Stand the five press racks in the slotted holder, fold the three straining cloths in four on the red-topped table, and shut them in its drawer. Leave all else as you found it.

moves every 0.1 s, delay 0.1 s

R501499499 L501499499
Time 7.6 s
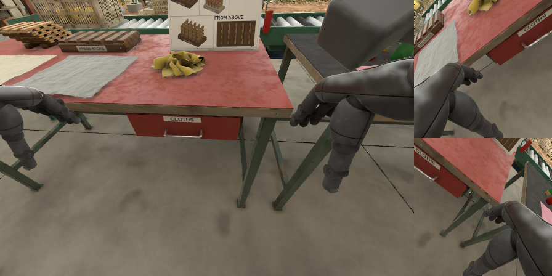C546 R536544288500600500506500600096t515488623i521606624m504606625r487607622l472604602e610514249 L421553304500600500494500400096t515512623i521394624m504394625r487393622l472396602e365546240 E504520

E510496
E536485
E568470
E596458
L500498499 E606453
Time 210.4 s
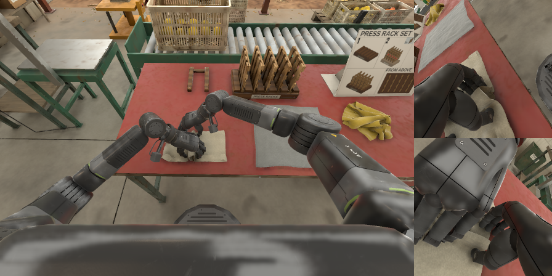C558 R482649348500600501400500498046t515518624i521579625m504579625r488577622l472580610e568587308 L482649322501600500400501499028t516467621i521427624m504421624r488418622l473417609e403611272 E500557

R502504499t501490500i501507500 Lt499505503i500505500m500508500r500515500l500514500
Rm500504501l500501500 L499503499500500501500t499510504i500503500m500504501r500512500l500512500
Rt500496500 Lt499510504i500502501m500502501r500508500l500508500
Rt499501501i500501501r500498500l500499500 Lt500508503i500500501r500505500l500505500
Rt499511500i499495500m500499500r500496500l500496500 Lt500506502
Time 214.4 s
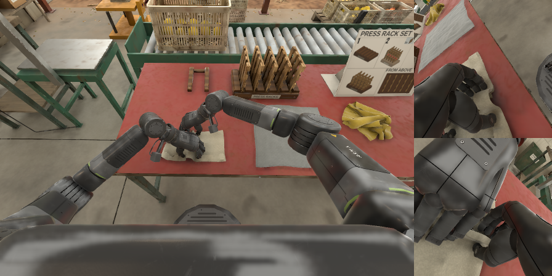C558 R482649348499600501400499498024t516529623i521568625m504569625r488564622l472566610e568587307 L482649322500600500400500499047t515485624i521423625m504423625r487422622l473421609e403611272 E500557

Rt500492501i500506501m500505501r500509500l500509500 Lt502475496i500512499m500505499
Rt500491501r500510500l500510500 Lt503466491i499518497m500509498
Rt500492500i500507500m500505500 Lt502476493m500508498r500503500l500503500
Rt500493500i500506500m500504500 L499503500t500494498i500507499m500506499r500506500l500506500
Ri500506500m500504500 Lt500504502i500503500m500503500r500507500l500507500
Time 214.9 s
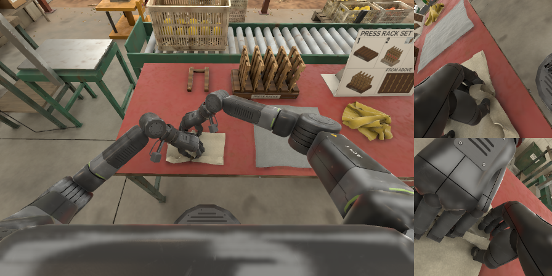C558 R482649348500600500400500498035t515522624i521571625m504573625r488574622l472576610e568587307 L481649322500600500400500499008t516456619i521436623m504431623r487429622l473427609e403611272 E500557

Rt499495501 L499503500t500507503i500501500m500501501
Rm500502501 Lt500507503i500500501r500504500l500503500
Rt500499501m500502501r500498500l501499500 Lt500507503i500499501l500502500
Rt500506500i500497500m500499500r500496500l501496500 Lt500506502m500500501l500502500
Rt501513498i500493499m500497499 L499504500r500502500l500502500
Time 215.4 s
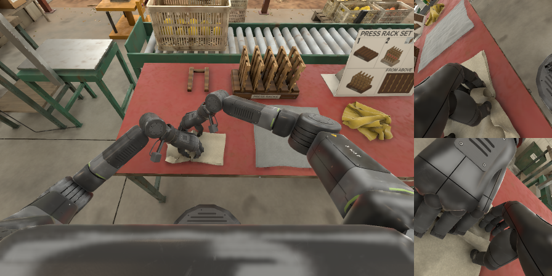C558 R482649348500600501400500498042t515519624i521576625m504576625r488575622l472577610e568587308 L482649322501600500400501499014t516464622i521437624m504433624r487437622l473434610e403611272 E500557

Rt501516497i500491499m500496499l500497500 Lt500504501
Rt501512498m500496500r500497500l500497500 Lt500504501i500498501
Rt501510498i500494500m500496500r500497500l500497500 L499503500t500505501r500499500
Rt500504499m500497500r500496500l500496500 Lt500508501i500495501m500498500r500495500l500496500
Rt499500500i500497500r500496500l500496500 Lt500510501i500492501m500496500r500491500l500491500
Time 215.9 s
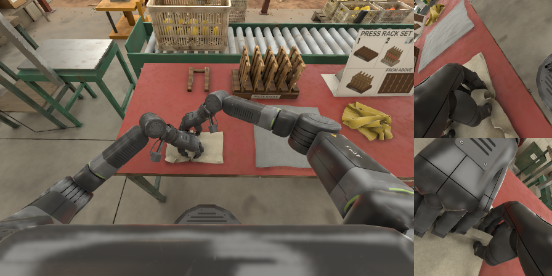C558 R482649348500600501400500498021t516534622i521568624m504571624r488570622l473572610e568587307 L482649322501600500400501499017t515467623i521437624m504433625r487438622l473436610e403611272 E500557

Rt499496501i500499500r500496500l500496500 Lt500510501i500492501m500495500r500491500l500491500
R503505499t499495502i500500501m500499501 Lt500509501i500491501l500493500
Rt499495502i500501501m500500501 Lt500508501i501492501
Lt500507501i501493501
R503505500m500499501r500498500l500498500 Lt500506501i501494501
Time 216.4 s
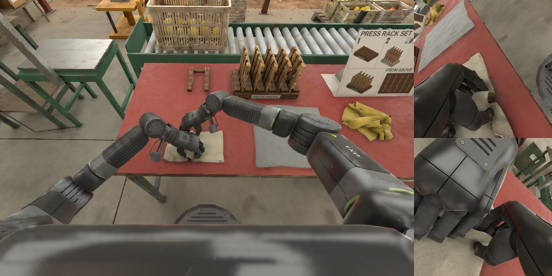C558 R482649348499600501400499498020t515532623i521566625m504569625r488565622l473567610e568587307 L482649322500600500400500499032t515476624i521430625m504428625r487428622l473426610e403611272 E500557

Rr500499500l500499500 L499503499t500501501i500498501r500504500l500504500
Rt500496501i500502500m500500501r500502500l500502500 Lt501489498i500504499m500502499r500505500l500505500
R503505499t500494501i500503500m500501500r500505500l500505500 Lt502477494i499511498m500506499
Rt500493501r500506500l500506500 Lt503469490i499516496m500508498
R503504499t500496501i500500501m500499501r500502500l500501500 L500503500t504468486i499518495m500510497r500502500l500502500
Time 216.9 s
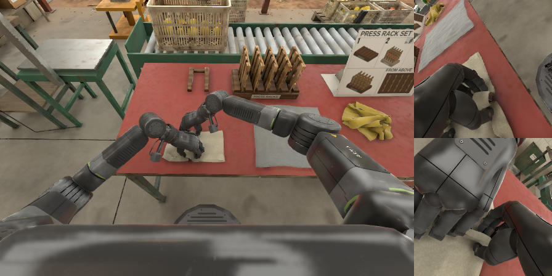C558 R482649348499600501400499498022t515530623i521567625m504568625r488566622l473568610e568587307 L481649322500600500400500499023t515469622i521432624m504430624r487432622l473430610e403611272 E500557

Rt500501500m500499500r500496500l500496500 Lt503480491m500508498r500504500l500504500
Rt500508499i500497500m500498500 Lt502490496i500511497m500505499l500505500
Rt501514496i500494498m500497499 L500503500t502496499i500508498m500503500r500504500l500505500
Rt502520493i500490497m500494498r500498500l500498500 Lt502496499i500508499r500504500
Rt502518493i500490497r500498500 Lt501498500i500507499m500502500l500503500
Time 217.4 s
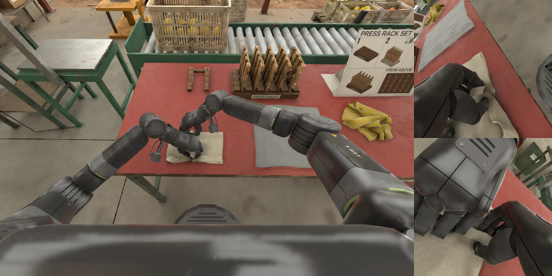C558 R482649347500600500400500498016t516535623i521565625m504566625r488564622l472566610e568587307 L481649322501600500400501499003t515455619i521437623m504437623r487437622l473435610e403611272 E500557

R502504500t502522490i500487496m500493498l500498500 Lt502490496i500511497m500504499
Rt502521489i499487495m500493498r500498500 Lt502488495i500511497m500505499r500502500
Rt502519490r500498500l500498500 Lt502489496l500501500
R502504499t502516492i499488496m500494499r500498500l500498500 Lt502490497i499510497
Rt503524486i500482493m501492497r500498500l500497500 Lt503479490i499516494m501507497r500502500l500501500
Rt504527484i500480493m501491497r500498500 Lt505472484i499521492m501510496l500502500
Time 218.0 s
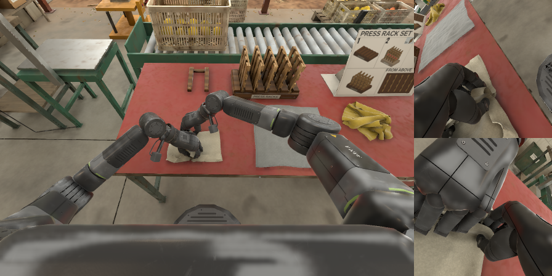C558 R482649347499600500400500498000t517546619i520561624m504561624r488561622l472563610e568588307 L482649322501600500400501499003t515456620i521438624m504439624r487440622l473439610e403611272 E500557

Rm501491496 Lt505471483i499522491
R502505499t503528483m500490496r500498500l500499500 Li498523491m500511496
Rt503529482i498479491m500489496r500498500l500498500 L499503498r500502499l500501500
R502505499 Lt505471482i498524490m500512495l500502500
Ri499478491 Lt506470482r500503500
R502504500r500499499 Li501525490
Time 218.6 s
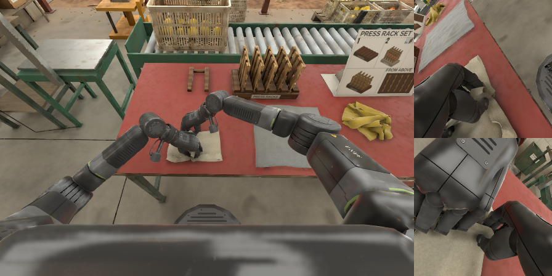C558 R482649348499600500400499498000t516546620i518561624m504560624r488558622l472559610e568588308 L481649322501600500400501499001t514455620i519438625m503440624r487442622l473441610e403611272 E500557

Lm501512495
Rm501490496r500499500
Rt505529482i504477491l500499500 Lt508469481l500501500
Li504526490m502512495
Rm500489495r500499500 Lr500501499
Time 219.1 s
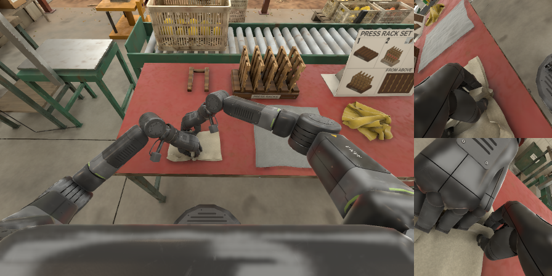C558 R482649348499600501400499498000t517547620i519562625m504559624r488557622l472559610e568587307 L481649322501600500400501499001t512455620i515438625m503440625r487444622l473442610e403611272 E500557

Rt502530481m500487495l500499500 Li502526489r500502499l499501500
Rt502531481i491481492r500499500 Lt506468481m501514494l499502500
Rr500499500 Li495524489
Ri491481492r500499500l500499500
Rt504530481i493478491r500499500 Lt506468480i496525489m500515493r501503500
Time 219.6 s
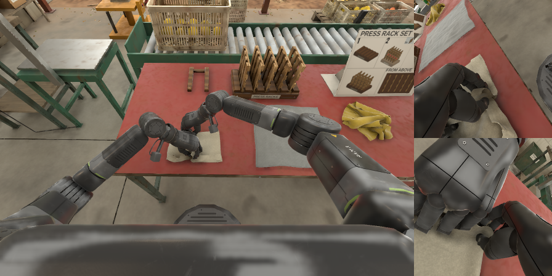C558 R482649347499600500400499498000t517548620i527559625m504559625r488556622l472557610e568587307 L481649322501600500400501499000t515455621i524440625m505439626r487444622l472444610e403611272 E500557

Ri494477490m500487495r500499500l500499500
R501504501r500499500 L500503499
R502501501t505530480i496476489r500499500l500499500 L500500499i498526488
R502496502t506530481i502473488r500499500 L500495499
R502491502 L500490499
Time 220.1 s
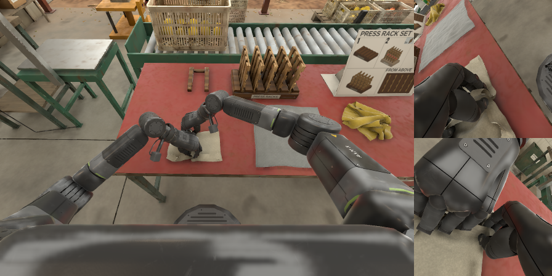C558 R482649347500600500400500498000t514549620i517562626m502556624r488554622l472556610e569587308 L481648322500600500400500499000t513454621i521440626m503440626r487445623l472445610e403611272 E500557

R501486501t505530481m502490495r500499500l501499500 L501485499
R501483499i497472488m502490495r500499500l501498500 L501483498
R500483498 L501484498500499501500
R500483499r500499500 L501484499
R500485499t503530480 L501486500
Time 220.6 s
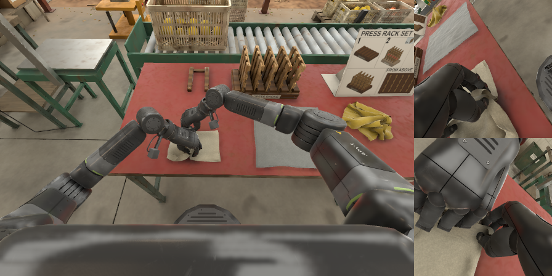C558 R482643347500600500400500498000t518550620i523563626m504555624r488553622l473554610e570584308 L481642322500600500400500499000t514455621i523441626m503439626r487446622l472445610e402610274 E500557

R501488500499501499500 L500488500l500501500
R501492499 L500492499
R500496499500500500500
hold
L501499499
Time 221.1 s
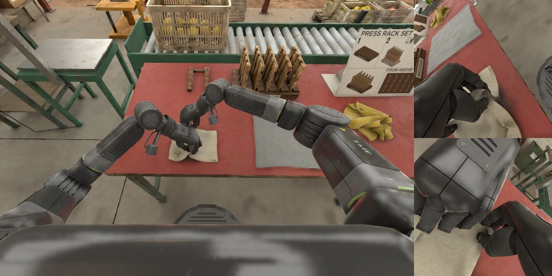C558 R482638347501600500400501499000t518550620i523563627m504555625r488552622l473554610e571582309 L481637322499600500400499498000t514455621i523441626m503439626r488446622l472445610e402608275 E500557

hold
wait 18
R501498499
R501493499 L501494499
R501487499 L501487499
R501479500 L501479499501500500500
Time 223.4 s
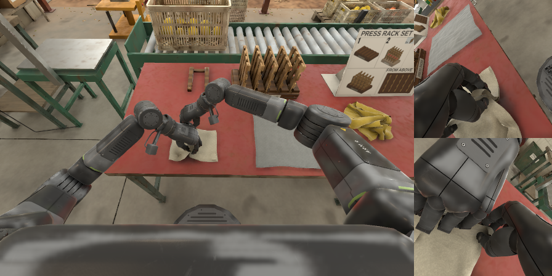C558 R482637347501600500400501499000t518550620i523563627m504555625r488552622l473554610e571582309 L481636322499600500400499498000t514455621i523441626m503439626r488446622l472445610e402608276 E500557

R501474500 L500474499
R500471499e504485505 L500471499
R500471499e503484506 L501471499
R500470499e503485505 L501471499
R500471499500500501500e502487504 L501471499
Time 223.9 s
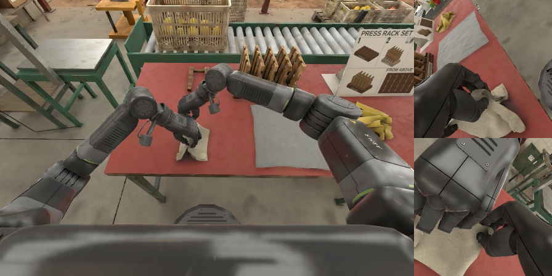C558 R482623347501600500400501499000t518550620i523563627m504555625r488552622l473554610e573576311 L481623322499600500400499498000t514455621i523441626m503439626r488446622l472445610e402605280 E500557

R501471499 L501471499
R501472499 L501472499
R501476499 L501477499
R500482500 L501483499500500499500
R500491500 L500490499
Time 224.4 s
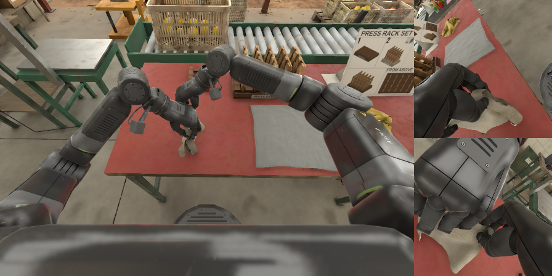C558 R482610347500600500400500499000t518550620i523563627m504555625r488552622l473554610e574569313 L481610322499600500400499498000t514455621i523441626m503439626r488446622l472446610e403600287 E500557

R500496499
hold
R501499499 L501500499
hold
hold
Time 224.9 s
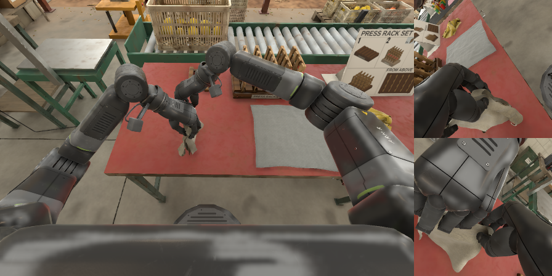C558 R482609347500600500400500499000t518550620i523563627m504555625r488552622l473554610e574568313 L481608322500600500400500498000t514455621i523441626m503439626r488446622l472446610e403599287 E500557

hold
hold
hold
hold
hold
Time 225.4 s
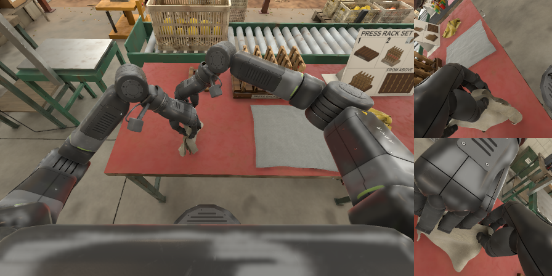C558 R482609347500600500400500499000t518550620i523563627m504555625r488552622l473554610e574568313 L482609322500600500400500498000t514455621i523441626m503439626r488446622l472446610e403599287 E500557

hold
hold
hold
hold
hold
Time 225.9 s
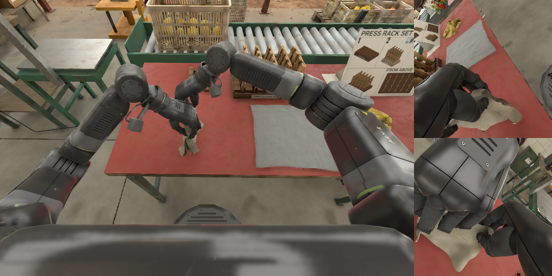C558 R482609347500600500400500499000t518550620i523563627m504555625r488552622l473554610e574568313 L482609322500600500400500498000t514455621i523441626m503439626r488446622l472446610e403599287 E500557

hold
hold
hold
hold
hold
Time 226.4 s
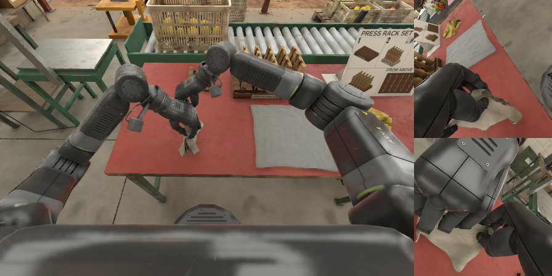C558 R482609347500600500400500499000t518550620i523563627m504555625r488552622l473554610e574568313 L482609322500600500400500498000t514455621i523441626m503439626r488446622l472446610e403599287 E500557

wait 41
Lm501515493
hold
hold
Lt507467479
hold
hold
R505501499500500501500 L505502499500500501500r500502499
R510504500 L510505500500501502500
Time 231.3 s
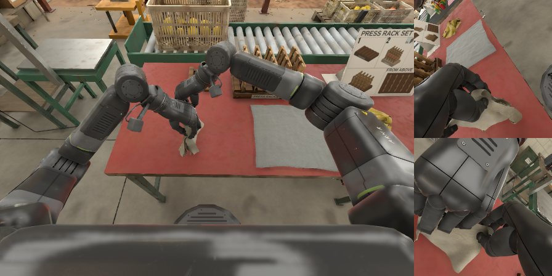C558 R482609347500600500400500499000t518550620i523563627m504555625r488552622l473554610e574568313 L482609322500600500400500498000t513454621i523441626m503439626r488446622l472446610e403599287 E500557

R516509500500500502500 L516508501500501502500
R519511500500500503500 L519511501500500503500
R521513500500500503500 L521513501500500503500
R521512500500500503500 L521513500500500503500
R522513500500500504500 L521513500500500504500
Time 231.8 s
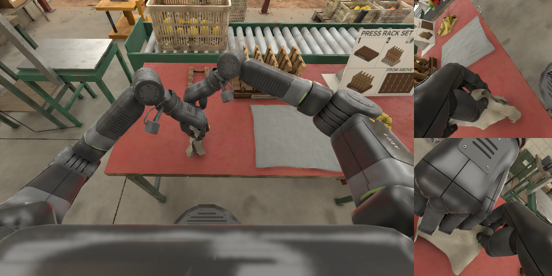C558 R489614347496600500400496499000t518550620i523563627m504555625r488552622l473554610e580572310 L489614323496600500400496499000t513454621i523441626m503439626r487446622l472446610e409601290 E500557

R522513500500500505500 L521513499500500504500
R522513500500500505500e519509488 L522513499500500505500
R521513499500500505500e518508488 L522513499501500505500
R521513499500500505500 L521513500501500505500
R520513499500500505500 L520513499500500505500
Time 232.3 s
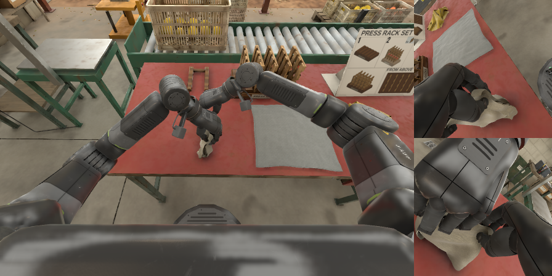C558 R500621348488599500401488499000t518550620i523563627m504555625r488552622l473554610e590578303 L499621323488599500401488499000t513454621i523441626m503439626r487446622l472446610e419602294 E500557

R519513500500500506500 L519513499500500506500
R519513500499500507500 L519513499500500507500m502516493
R519513500499500508500 L518513499500500508500
R518513499500500508500 L517513499500500508500
R517513499500500508500 L517513499500500508500
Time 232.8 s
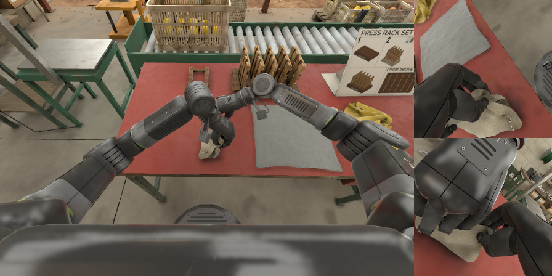C558 R509628348477597499403477499000t518550620i523563627m504555625r488552622l473554610e597584296 L509628323476597499403476499000t513455621i523442625m503440626r487446622l472446610e430602298 E500557

R516513499500500508500 L517513499501500508500
R516513500500500508500 L516513500501500508500
R516513500500500508500 L516512499500500508500
R516512500500500509500 L517512499500500508500
R516512499500500509500 L517511499500500508500e526491505
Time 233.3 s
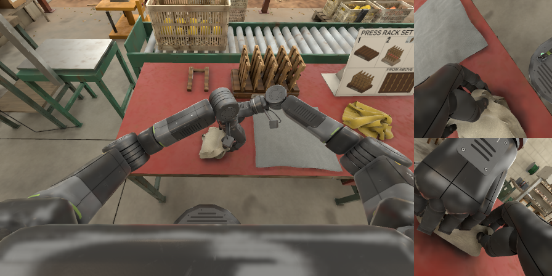C558 R518635348463593499407463499000t518551620i523563627m504555625r488552622l473554610e600591288 L517635323462593499407462499000t513455621i523442625m503440626r487446622l472446610e443600300 E500557

R517512499500500508500i497471487 L516512499500500508500e524486508
R517511499500500508500 L517512499500500508500e525482509
R516511500500500508500 L517511499500500508500e526481508
R515510500500500508500 L516510499500500508500e528482506
R513508499500500506500 L513508499500500506500e524485504
